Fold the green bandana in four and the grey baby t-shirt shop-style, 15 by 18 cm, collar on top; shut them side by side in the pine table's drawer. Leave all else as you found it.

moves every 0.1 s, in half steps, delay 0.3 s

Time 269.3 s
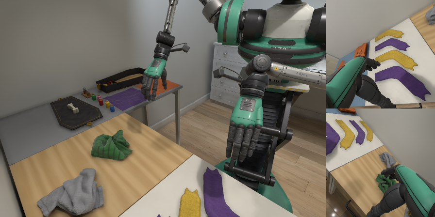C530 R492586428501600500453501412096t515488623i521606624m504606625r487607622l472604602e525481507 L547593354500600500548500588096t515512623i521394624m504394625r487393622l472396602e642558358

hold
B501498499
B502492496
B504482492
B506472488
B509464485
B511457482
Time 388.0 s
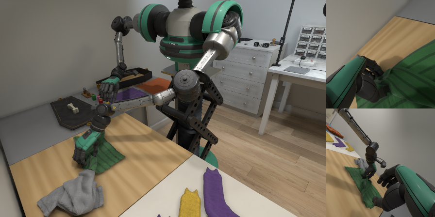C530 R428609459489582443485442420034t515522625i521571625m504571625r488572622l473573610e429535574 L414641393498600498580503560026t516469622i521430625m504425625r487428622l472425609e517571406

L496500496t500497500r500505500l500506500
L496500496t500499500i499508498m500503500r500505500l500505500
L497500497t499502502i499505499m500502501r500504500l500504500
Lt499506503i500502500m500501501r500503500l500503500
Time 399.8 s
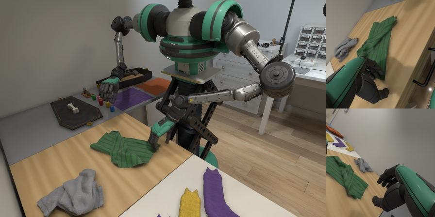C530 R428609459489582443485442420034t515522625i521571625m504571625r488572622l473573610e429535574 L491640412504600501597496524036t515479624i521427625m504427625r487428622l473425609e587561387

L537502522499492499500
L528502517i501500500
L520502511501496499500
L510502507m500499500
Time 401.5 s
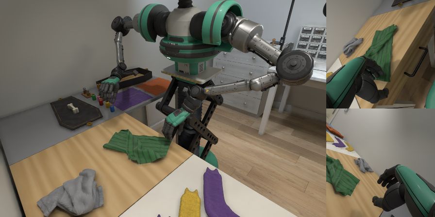C530 R428609459489582443485442420034t515522625i521571625m504571625r488572622l473573610e429535574 L505634419496600499596504527036t515479624i521428625m504427625r487428622l473425609e600553390

hold
L500496497
hold
hold
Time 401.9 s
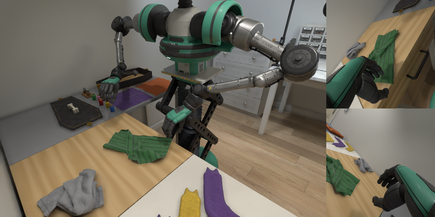C530 R428609459489582443485442420034t515522625i521571625m504571625r488572622l473573610e429535574 L504630418492600498597508524036t515479624i521427625m504427625r487428622l473425609e602550390

hold
Lt505498500i500496500
Lt529484498i501481500m500487503r500494500l500499500
Lt548464485i504451490m500465502r499481502l497491499
Lt546446469i505442478m500434487r497451493l493479496
Lt519439457i504456475m501438477r496439478l490464486
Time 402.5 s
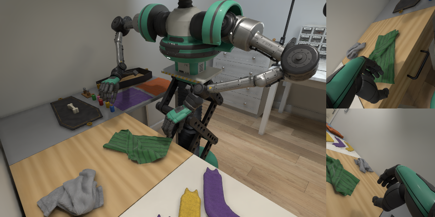C530 R428609459489582443485442420034t515522625i521571625m504571625r488572622l473573610e429535574 L504630418492600498597508524036t516478624i521427625m504427625r487428622l473425609e602549390

Lt491450462i502480484m501461477r497456479l492466482
Lt489474479i501493493m500485487l496480486
Lt494493495i499501502m500497496
Lt500508507i494522518m499521515r500505504l499500500
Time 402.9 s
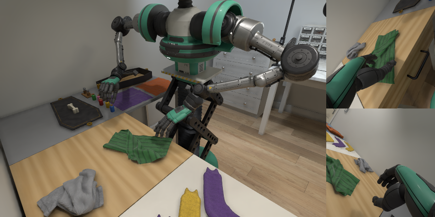C530 R428609459489582443485442420034t515522625i521571625m504571625r488572622l473573610e429535574 L504630418492600498597508524045t573425595i525366607m504363617r484379616l466402605e602549390

Lt493522513i491555528m499569519r502546518l501517509
Lt482534512i492578520m501598487r505588499l509559508
Lt469542500i498567505m503578457r507586461l515574479
Lt471535493i501538497m503536457r505549451l512553459
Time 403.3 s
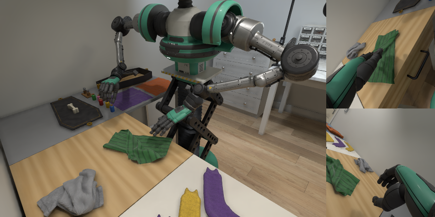C530 R428609459489582443485442420034t515522625i521571625m504571625r488572622l473573610e429535574 L504630418492600498597508524026t561401578i524366607m504355609r483361604l461383591e602549390

Lt481523494i501514497m501507479r502513469l509519464
Lt490511497i500505499m500502493l503502484
Lt496502498i500502499m500500495r500500494l501500495
Rt504502500i500504501m500501500 Lt499501498i500502499
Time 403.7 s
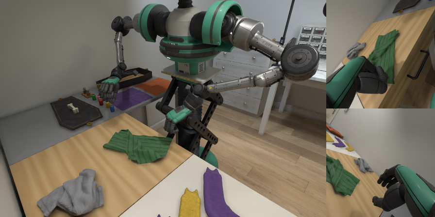C530 R428609459489582443485442420034t515522625i521571625m504571625r488572622l473573610e429535574 L504630418492600498597508524000t531445585i517447626m506455584r490459579l475459576e602549390

Rt528514498i501524500m500513503r499505501l499501500 Lt499501498
Rt547535486i503546492m499541502r498525501l496510499 Li500502499r500500499
Rt546553469i504555480m500559492r497546495l492525494 Li500502499
Rt520561457i504545474m500559478r496558481l491536486 Li500502500
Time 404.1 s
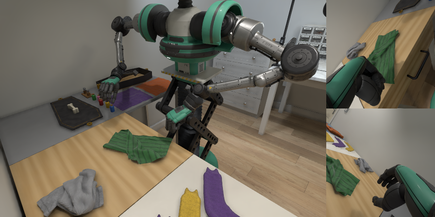C530 R428609459489582443485442420034t516523625i521572625m504571625r488572622l473573610e429535574 L504630418492600498597508524000t522455582i517451624m506456575r490460567l478461560e602549390

Rt494549462m501536480r497541480l492536479
Rt486528479i501510490l496521486
Rt491508495i499499501m500502498l499507493 Li500498501
Rt498493506i494477518m499482511r500493506l500499501 Li500498501
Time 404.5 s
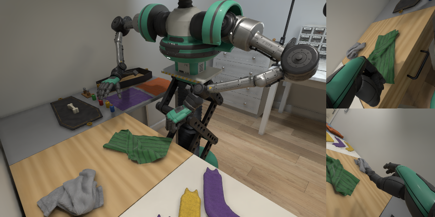C530 R428609459489582443485442420042t572575596i525632609m504632619r484619617l465598604e429535574 L504630418492600498597508524000t521456580i517453624m506456574r490460567l478461560e602549390

Rt494478513i491444529m499429514r502453518l502478513
Rt483465511i492421521m501404480r506413497l509442510
Rt470457500i498432506m503426457r507416458l515426479
Rt471463493i501461497m502469455r504453450l512448458
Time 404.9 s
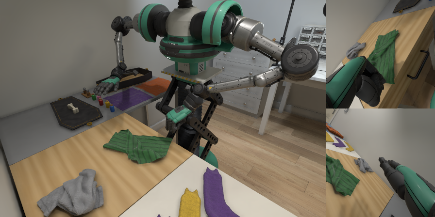C530 R428609459489582443485442420023t558600578i524635606m504642612r483637605l461618590e429535574 L504630418492600498597508524000t521456580i517452625m506456574r490460567l478461560e602549390

Rt482478494l509481462
Rt493491496i500497499l503498484
Rt497498498i500497499r500500495l501500495
R503502494t497499498r500501496 L497500497500502503500
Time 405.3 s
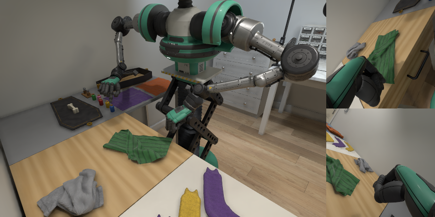C530 R428609459489582443485442420000t531555585i517552626m506545582r490540578l475540577e429535574 L504630418492600498597508524000t521456580i518452625m506456574r490460567l478461560e602549390

R508504486501498499500 L490498490500504503500
R517508474503496500500 L480496480501508504500
R524512462503492500500 L472494472500514506500
R529516450503490500500 L464492465500518508500
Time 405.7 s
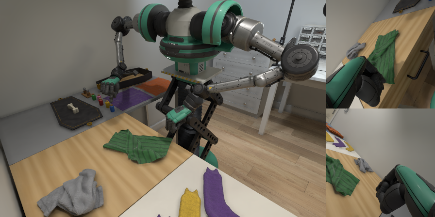C530 R428609459489582443485442420000t522545582i517548625m506543575r490540567l478539560e429535574 L504630418491600498597509524000t521456580i518452625m506456574r490460567l478461560e602549390

R534518443503488500500 L457492458500520511500
R538518439503488500500 L456492456501522513500
R539520438503486500500 L456494456501524513500
R538520439503486500500 L459494459500524511500
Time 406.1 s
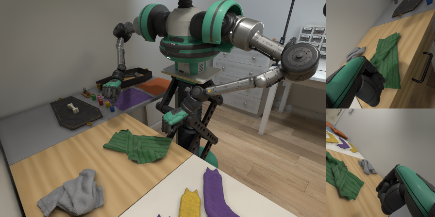C530 R433611452492583445488444418000t521545581i517548625m506543575r490541566l478539560e431546573 L499629413487599499598513516000t521456580i518452625m506456574r490460567l478461560e601548389

R535520442503486500500 L459494462500524511500
R534518446503488500500 L460496466501522510500
R531518449503488500500 L462496470503522511500
R528516455503488500500 L465498479503522511500
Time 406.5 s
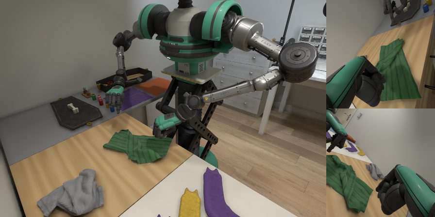C530 R441616440497584446496445416000t521545581i517548625m506543575r490541566l478539560e429558564 L490628405479598502598521500000t521456580i518452625m506456574r490460567l478461560e597548386

R522514463503490500500 L473498482501518510500
R518512470503492500500 L479498479499512507500e423426464
R515510473503492500500 L486498477497510506500e429434475
R518512470503492500500 L483500480499514507500e428446482
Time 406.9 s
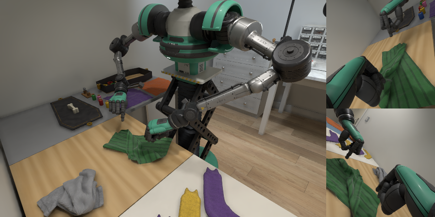C530 R447619429502585447504447415000t521545581i517548625m506543575r490541566l478539560e425564553 L482627399473596508595528485000t521456580i518452625m506456574r490460567l478461560e588543381

R524514462503490500500 L479498479500520508500e431460488
R527520456503488500500 L476502479500520508500e442482493
R525518455503490500500 L476502485503518508500e455498497
R527518459503492500500 L477504486504516507500e462506499
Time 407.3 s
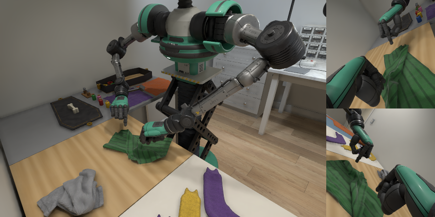C530 R451622423505586449509449415000t521545581i517548625m506543575r490541566l478539560e423565545 L477627395468594509591534477000t521456580i518452625m506456574r490460567l478461560e573530375

R527518462503494500500 L477508489503514506500
R525518463501494501500 L477514489501510504500
R522516463501496501500 L477516489503510506500e470522502
R522518466503496500500 L480520489503510506500e475528503
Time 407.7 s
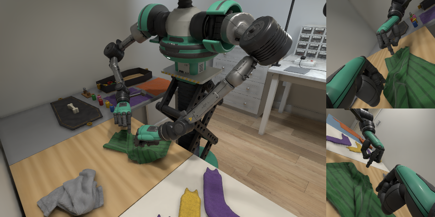C530 R457626414508587451515451414000t521545581i517548625m506543575r490541566l478539560e422567533 L472627391464592515585539465000t521456580i518452625m506456574r490460567l478461560e563528374

R522518466501494499500 L483522492501510507500e476532504
R520516469500494500500 L483520494501510507500e477526506
R517514474501496501500 L486520497501508504500e480526506
R513510482 L490516499503506503500e487526504
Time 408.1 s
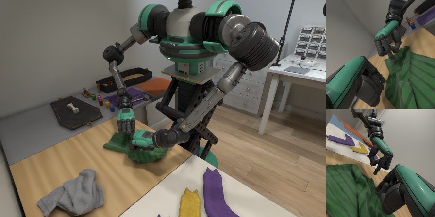C530 R461630407510588453518452414000t521545581i517548625m506543575r490541566l478539560e422569524 L468630389462590520581543460000t521456580i518452625m506456574r490460567l478461560e556533374

R508506486500498500500 L494510500501504504500e494520503
R504506493 L499508501e499514501
Le500506500
hold
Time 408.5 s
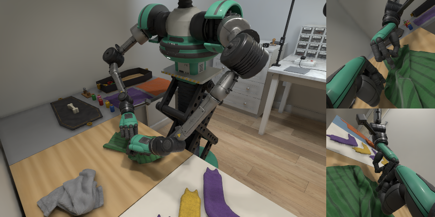C530 R465633401511588454521453414000t521545581i517548625m506543575r490541566l478539560e424571517 L465635389460588524577547456000t521456580i518452625m506456574r490460567l478461560e552539375

L500498500
hold
R500502500
R501512499
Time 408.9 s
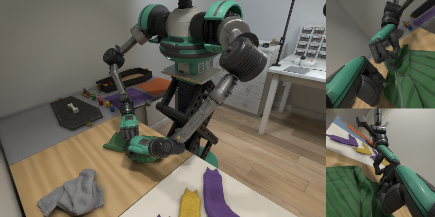C530 R466634401511588454521453415000t521545581i517548625m506543575r490541566l478539560e425571516 L465635389459588524576547455000t521456580i518452625m506456574r490460567l478461560e552540375

R503520497
R503522497
R500518497
R500516497
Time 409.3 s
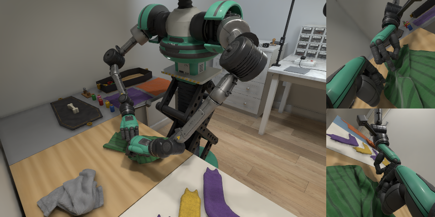C530 R466635401512588454521452415000t521545581i517548625m506543575r490541566l478539560e425572516 L465635389459588524576547455000t521456580i518452625m506456574r490460567l478461560e552540375

R501516499
R501512499
R500510500
R500508500
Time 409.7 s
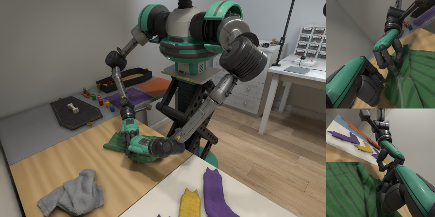C530 R466639400512588454521452415000t521545581i517548625m506543575r490541566l478539560e427575516 L465635389459588524576547455000t521456580i518452625m506456574r490460567l478461560e552540375

R499506501
hold
R500502500
hold
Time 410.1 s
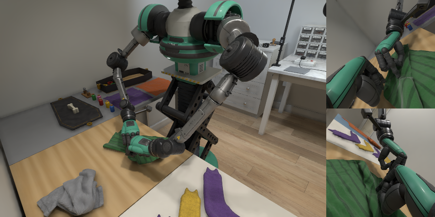C530 R466641400512588454521452415000t521545581i517548625m506543575r490541566l478539560e429576516 L465635389459588524576547455000t521456580i518452625m506456574r490460567l478461560e552540375

hold
L500508500
L499516499e499518504
L499520499e499524504
L500518497e501522504
L500516497e503518503
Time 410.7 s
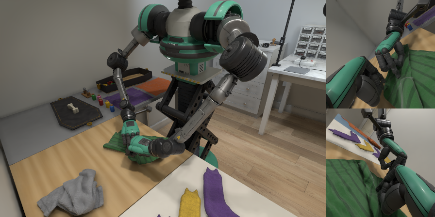C530 R466641400511588454521452415000t521545581i517548625m506543575r490541566l478539560e429577516 L465636389459588524576547455000t521456580i518452625m506456574r490460567l478461560e552540375

Ri500499500 L500510497e503516503
L500510497e503514503
L499508499e503514503
L500508500e503514503
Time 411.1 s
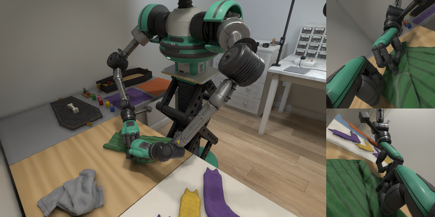C530 R466641400511588454521452415000t521545581i517548625m506543575r490541566l478539560e429577516 L464639388459588524576547455000t521456580i518452625m506456574r490460567l478461560e552544376

L500506500e504510501
Le504506501
hold
hold
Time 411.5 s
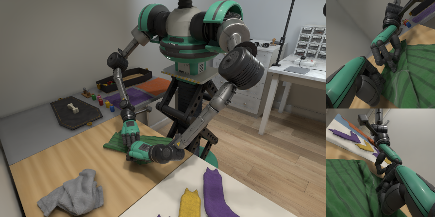C530 R466641400511588454521452415000t521545581i517547624m506543575r490541566l478539560e429577516 L464641388459588524576547455000t521456580i518452625m506456574r490460567l478461560e552547377

hold
Ri500501500
L499500499
L496500496i499501500
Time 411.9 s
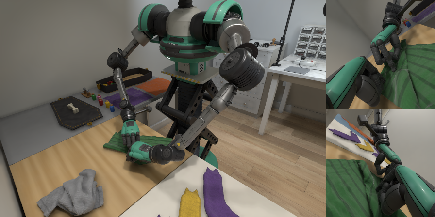C530 R466641400511588454521452415000t521545581i517547624m506543575r490541566l478539560e429577516 L464642388459588524576547455000t521456580i517452625m506456574r490460567l478461560e553548377

Ri500502501 L493500493e499508501
L494500492e500510503
L494500492e500508503
L494500489e496504501
Ri499501500 L493502490e493504501
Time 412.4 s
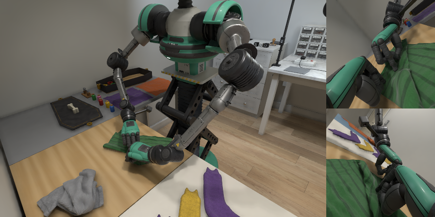C530 R466641400511588454521452415000t521544580i517548624m506543575r490541566l478539560e429577516 L463642387459588524576547455000t521456580i517453624m506456574r490460567l478461560e552548377

L493500490i499498501e493502501
L493500493e492502503
L493500493e492502503
L493500493i499499500e492502503
